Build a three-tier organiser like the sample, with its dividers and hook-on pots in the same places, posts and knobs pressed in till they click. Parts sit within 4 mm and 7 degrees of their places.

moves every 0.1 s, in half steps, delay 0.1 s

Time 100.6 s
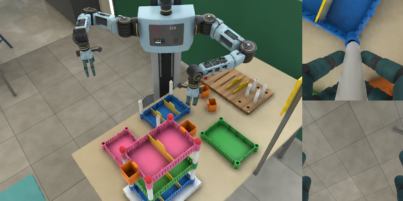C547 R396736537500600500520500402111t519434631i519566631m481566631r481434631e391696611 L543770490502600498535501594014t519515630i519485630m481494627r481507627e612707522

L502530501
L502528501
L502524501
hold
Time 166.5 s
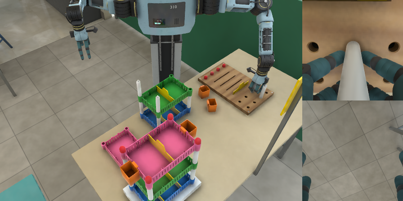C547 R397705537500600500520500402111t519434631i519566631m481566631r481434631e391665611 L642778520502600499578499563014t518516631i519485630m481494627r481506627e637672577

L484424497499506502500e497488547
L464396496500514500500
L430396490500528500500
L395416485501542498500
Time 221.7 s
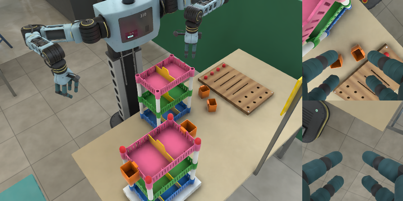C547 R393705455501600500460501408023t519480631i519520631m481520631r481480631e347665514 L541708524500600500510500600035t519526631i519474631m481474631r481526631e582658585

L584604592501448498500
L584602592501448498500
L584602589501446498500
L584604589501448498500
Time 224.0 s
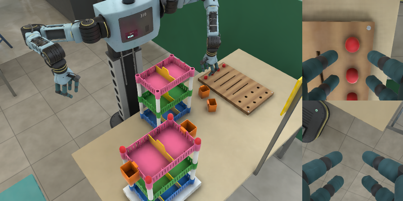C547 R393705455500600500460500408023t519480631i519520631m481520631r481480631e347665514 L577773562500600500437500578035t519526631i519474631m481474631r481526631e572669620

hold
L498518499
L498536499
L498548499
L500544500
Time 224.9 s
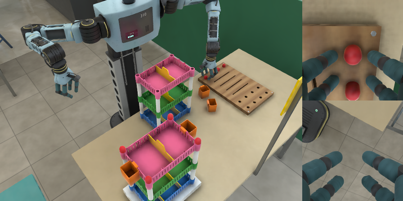C547 R393705455500600500460500408023t519480631i519520631m481520631r481480631e347665514 L577782561500600500437500578035t519526631i519474631m481474631r481526631e575672614

Lt500495500i500507500m500506500r500495500
Lt500488500i500513500m500512500r500488500
Li500513500m500512500
Lt500495500i500506500m500505500r500493500
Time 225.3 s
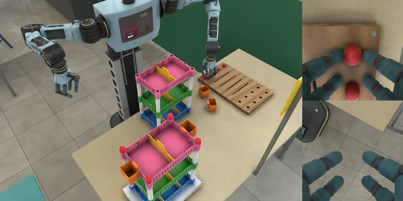C547 R393705455500600500460500408023t519480631i519520631m481520631r481480631e347665514 L576782561500600500437500578025t519521631i519480632m481479631r481521631e575672614

Lt500501500i500501499m500505500r500495500
Lt500493498i500512496m500508497r500493498
Lt500483493i500526488m500522489r500480490
Lt500474487i500537478m500531480r500470481
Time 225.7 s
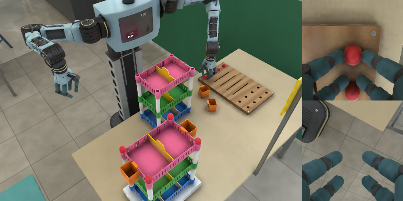C547 R393705455500600500460500408023t519480631i519520631m481520631r481480631e347665514 L576782561500600500437500578017t519517631i519483632m481490630r481511630e575672614

Lt500473486i500539475m500527481r500473481
Li500540474r500474482
hold
hold
L500476500
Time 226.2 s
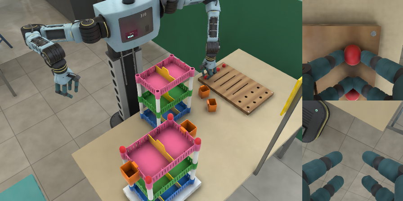C547 R393705455500600500460500408023t519480631i519520631m481520631r481480631e347665514 L576782561500600500437500578015t519516630i519484632m481496627r481506627e575672614

L500448500
L500408500
L499378502
L499358502
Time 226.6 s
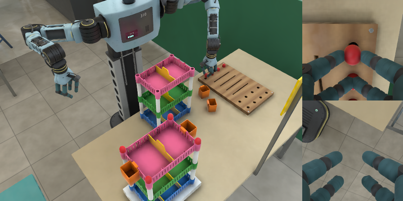C547 R393705455500600500460500408023t519480631i519520631m481520631r481480631e347665514 L577774561500600500437500578015t519516630i519484632m481496627r481506627e572670619

L499348502e445484566
L499346502e449496554
L497346500
L494346498
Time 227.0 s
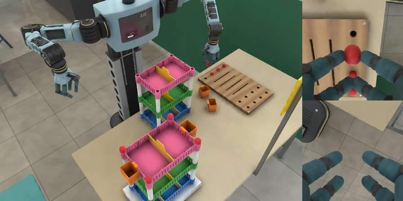C547 R393705455500600500460500408023t519480631i519520631m481520631r481480631e347665514 L577749561500600500437501578015t519516630i519484632m481496627r481506627e563666631

L491348492502504501500
L478352479502508501500
L464360462502516501500e534502469
L444378439502524501500e559500440
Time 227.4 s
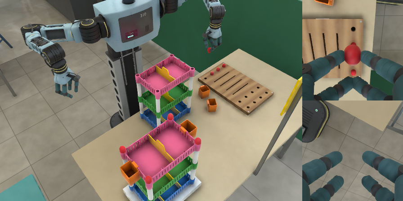C547 R393705455500600500460500408023t519480631i519520631m481520631r481480631e347665514 L576725560501600499438501578015t519516630i519484632m481496627r481506627e559666635

L427398422502530501500
L411424407502536501500
L402444396502540501500
R500500500 L396462391500542503500
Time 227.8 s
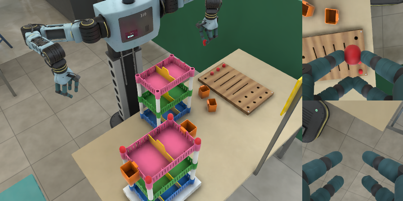C547 R393705455500600500460500408023t519480631i519520631m481520631r481480631e347665514 L564703548501600500452500588015t519516630i519484632m481496627r481506627e571665622

L391472390499544502500
L389476393499544502500e537464329
L385478395499544502500e516460325
L381478399499544502500e497458330
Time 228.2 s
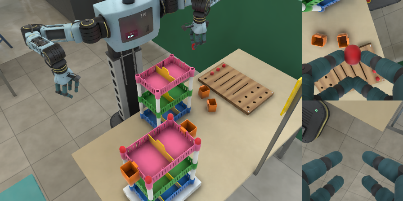C547 R394705455500600500460500408023t519480631i519520631m481520631r481480631e347665514 L546698529501600501476500597015t519516630i519484632m481496627r481506627e581659594

L377478404499544502500
L375476410499544502500
L372476413497544503500
L369478416497544503500
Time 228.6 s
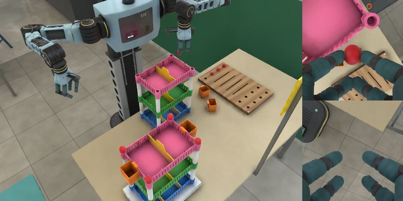C547 R393705455500600500460500408023t519480631i519520631m481520631r481480631e347665514 L526694512501600501502499600015t519516630i519484632m481496627r481506627e579652564

L367478419497544503500e415472368
L366478423499544502500e402472378
L364478425499544502500e393476391
L365478428499544502500e383480404
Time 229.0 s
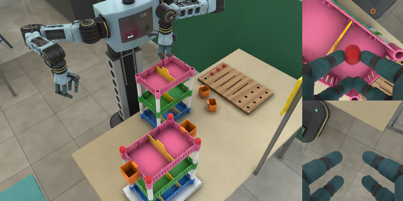C547 R393705455500600500460500408023t519480631i519520631m481520631r481480631e347664514 L504690497501600501527499596015t519516630i519484632m481496627r481506627e565647540

L369482432497542503500
L387498441496536502500
L410516455496528502500
L444532474496518502500
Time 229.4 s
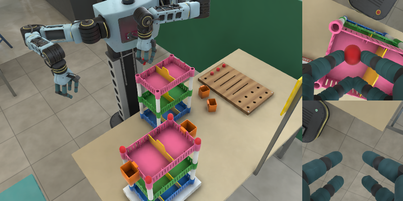C547 R393705455500600500460500408023t519480631i519520631m481520631r481480631e347665514 L482687484501600501550498587015t519516630i519484632m481496627r481506627e545644525

L473538488
L493530499499504502500
hold
hold
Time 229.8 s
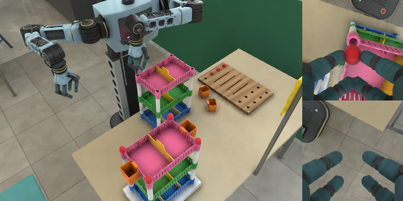C547 R393705455500600500460500408023t519480631i519520631m481520631r481480631e347665514 L475693481501600500557500582015t519516630i519484632m481496627r481506627e539647521

hold
hold
hold
hold
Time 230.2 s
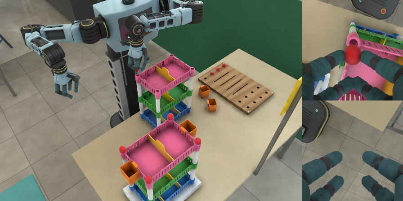C547 R393705455500600500460501408023t519480631i519520631m481520631r481480631e347665514 L474693481500600500557500582015t519516630i519484632m481496627r481506627e539648521

L502500504
hold
hold
L502498504
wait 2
L502510504
L502520504500500503500
L502528504
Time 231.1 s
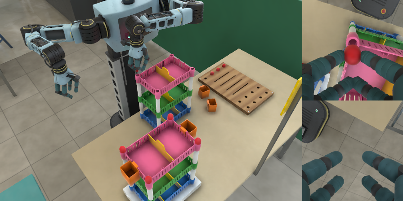C547 R393705455500600500460501408023t519480631i519520631m481520631r481480631e347665514 L475694481500600500557500582015t519516630i519484632m481496627r481506627e539648521

L502530504
L502530504
L502530504
L502530504
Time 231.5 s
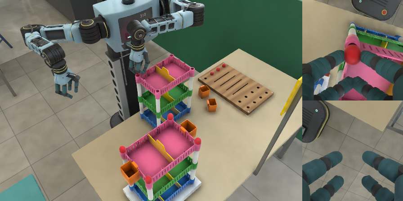C547 R393705455500600500460501408023t519480631i519520631m481520631r481480631e347665514 L475699481499600501557500582015t519516630i519484632m481496627r481506627e540651521

L500530503
L500530503
L500526503e497504497
L502522504
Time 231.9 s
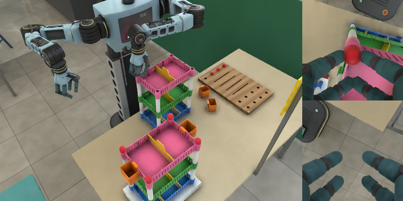C547 R393705455500600500460501408023t519480631i519520631m481520631r481480631e347665514 L475704481499600501557500582015t519516630i519484632m481496627r481506627e541653521

hold
L503518503501500498500
L502518501
hold
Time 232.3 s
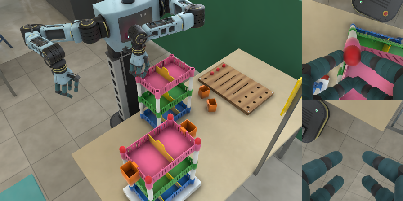C547 R393705455500600500460500408023t519480631i519520631m481520631r481480631e347664514 L475704481498600501557501582015t519515630i519484631m481496627r481506627e541653521

hold
L502512504t500481491i500532483m500520488r500480488
L500506503t500493498i500512496m500507497r500493497
L502500501t500501500i500499500m500499500r500501500
L500498503t500503500i500497500m500497500r500503500
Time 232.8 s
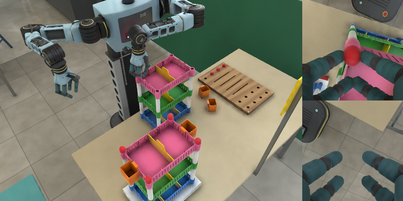C547 R393705455500600500460501408023t519480631i519520631m481520631r481480631e347665514 L475704481498600501557500582017t519516630i519483631m481495628r481506628e541653521

L502494504t500505500i500495500m500495500r500504500
L502486504t500510501i500491500m500485502r500514502
L502466504i500493500m500484503r500515503
L505446507500498500500t500504500m500487502r500513502
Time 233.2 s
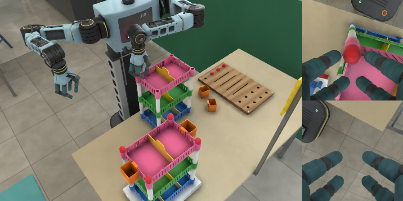C547 R393705455500600500460501408023t519480631i519520631m481520631r481480631e347665514 L475703481499600501557500582032t519524631i519476631m481486629r481515629e541652521

L529428522500492500500m500492501
L560424537500482500500t500499500m500495501r500504501
L596452557498472499500i500501500
L620486572500466500500e607496575
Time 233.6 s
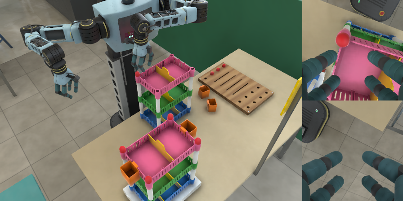C547 R393705455501600500460501408023t519480631i519520631m481520631r481480631e347665514 L481691485499600501552500586036t519526631i519473631m481475631r481525631e544648524

L632514580501462498500r500501500e614506591
L635524582501460498500
L633526584501460498500
L632528585501460498500
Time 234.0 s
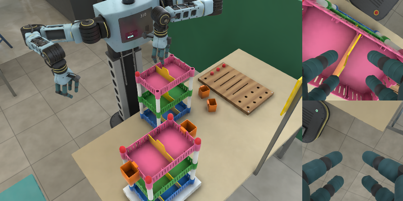C547 R393705455501600500460501408023t519480631i519520631m481520631r481480631e347665514 L503693497499600499531501595035t519526631i519474631m481474631r481526631e564648539

L630528588503460500500
L630528591504460498500
L627528594504460498500
L625528597503460497500e530528669
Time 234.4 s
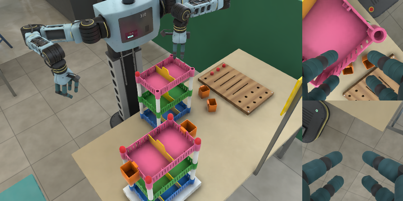C547 R393705455501600500460501408023t519480631i519520631m481520631r481480631e347665514 L525697512498600499508501600035t519526631i519474631m481474631r481526631e579654562

L622528600501460498500
L619526603501460498500
L617528606501460498500
L614528610504460498500
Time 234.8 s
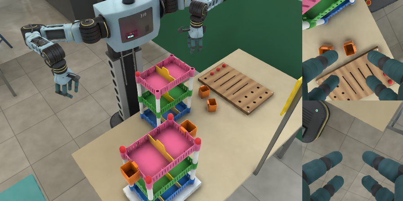C547 R393705455501600500460501408023t519480631i519520631m481520631r481480631e347665514 L547702529499600499485501599035t519526631i519474631m481474631r481526631e582659593

L612528613504460498500
L608528614503460497500
L605534615503460497500e415520622
Re498506499 L602542612503462497500e415518601
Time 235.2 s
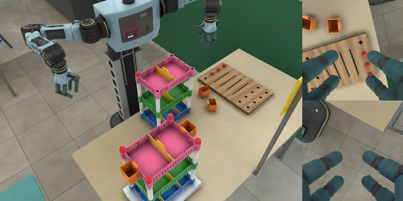C547 R393705455500600500460501408023t519480631i519520631m481520631r481480631e347665514 L564706545499600499465500594035t519526631i519474631m481474631r481526631e572664620

Re498504499 L597564605501464498500e423514579
Re498500499 L588584595501468498500e434508560
Re498500499 L570612578501474498500e454502539
Re498500499 L555630559503480497500e475498521
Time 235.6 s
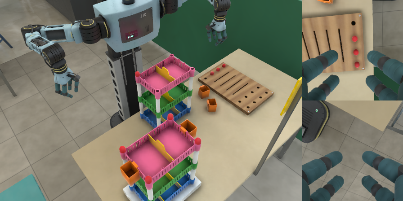C547 R393705455500600500460500408023t519480631i519520631m481520631r481480631e347665513 L582718564499600499443500582035t519526631i519474631m481474631r481526631e558667636

Re498500499 L535644540503486497500e497496503
Re498500499 L520652522e516496487
Re498500499 L507654511e532500475
L500652506e542504462
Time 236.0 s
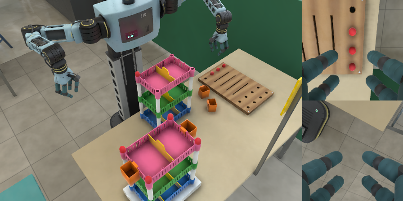C547 R393705455500600500460500408023t519480631i519520631m481520631r481480631e347665513 L588743571499600500437499578035t519526631i519474631m481474631r481526631e556667637

L499638504
L497620503
L497592503
L497566503
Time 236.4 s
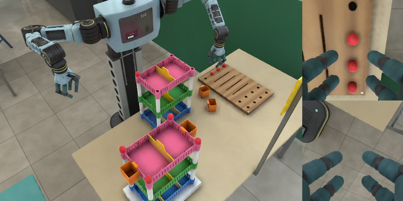C547 R394705455500600500460500408023t519480631i519520631m481520631r481480631e347666513 L588766571500600501437499578035t519526631i519474631m481474631r481526631e564668630

L499538502
hold
hold
hold
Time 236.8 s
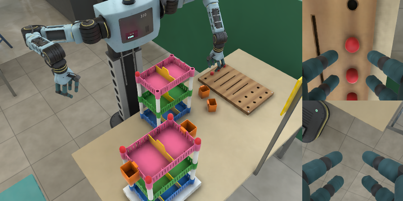C547 R394705455500600500460500408023t519480631i519520631m481520631r481480631e347666513 L588773571500600500437500578035t519526631i519474631m481474631r481526631e568669626

hold
hold
hold
L498500499
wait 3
L500518500
L499536502
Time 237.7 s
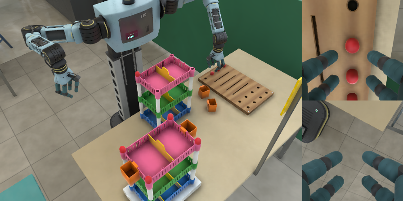C547 R393705455500600500460500408023t519480631i519520631m481520631r481480631e347666513 L588773571500600500437500578035t519526631i519474631m481474631r481526631e568669625

L499548502
L500544500
L500530500e516502474
hold
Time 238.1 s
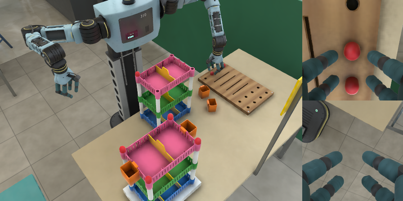C547 R394705455500600500460500408023t519480631i519520631m481520631r481480631e347666513 L588780571500600500437500578035t519526631i519474631m481474631r481526631e571670621

hold
hold
hold
Lt500494500i500507500m500506500r500494500
Lt500488500i500513500m500512500r500488500
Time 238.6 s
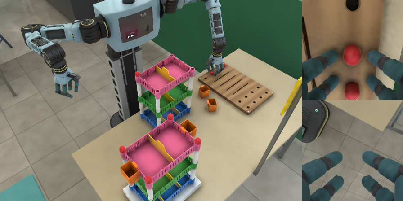C547 R393705455500600500460500408023t519480631i519520631m481520631r481480631e347665514 L588782571500600500437500578035t519526631i519474631m481474631r481526631e572670619

Lt500488500i500512500m500512500r500488500
Lt500497499i500506498m500505499r500495499
Lt500489495i500520491m500516493r500484493
Lt500480490i500533481m500527484r500473484
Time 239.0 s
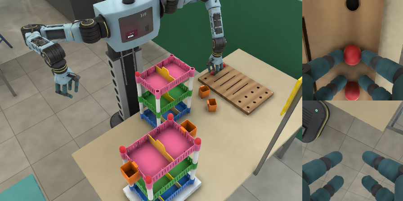C547 R393705455500600500460500408023t519480631i519520631m481520631r481480631e347665514 L588782571500600500437500578019t519517632i519482632m481485631r481515631e572670619

Lt500476487i500537477m500530480r500470480
Lm500522485r500478485
Lt500475487i500538476m500523485r500477485
Lt500476488
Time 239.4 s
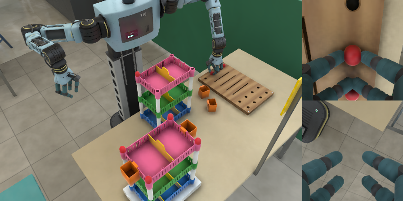C547 R393705455500600500460500408023t519480631i519520631m481520631r481480631e347665514 L588782571500600500437500578015t519516630i519484631m481495626r481505626e572670619

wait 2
L499474502
L500444497
L498406480
L495386456500504500500
